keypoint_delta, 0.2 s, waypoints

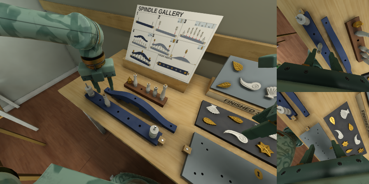R 289 241 95, 0 100 1, 81 -1 59, 56. L -139 310 283, 1 100 -1, 97 0 25, 43. Base. Head 13 50. Camera 450, 0 76 65, 100 0 0

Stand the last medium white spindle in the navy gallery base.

R501500501499501499499501499 L530492532502499492499499506 B500500500
